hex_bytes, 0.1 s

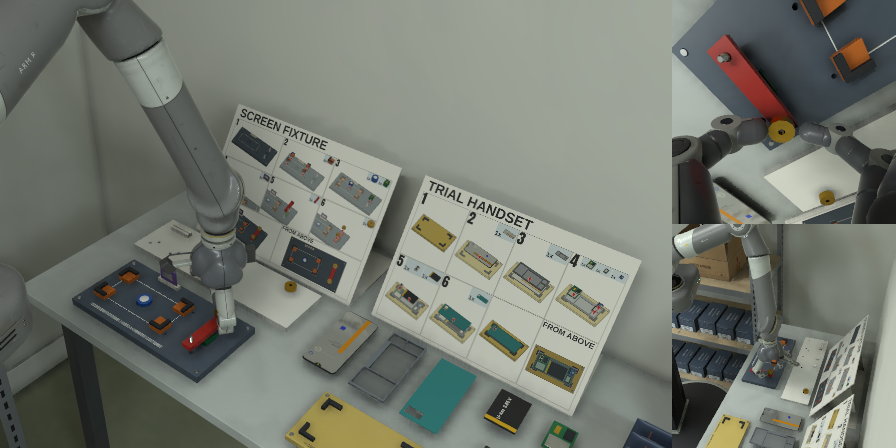R -146 916 976, 1 100 0, -30 0 95, 29, tips 0 -27 158, 30 125 157, 0 25 160, -30 122 159. Base. Camera 964, 5 58 82, 100 -8 0

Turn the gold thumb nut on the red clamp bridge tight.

80080080080581C7D7CF1800800800800800800800800800800800800800800800
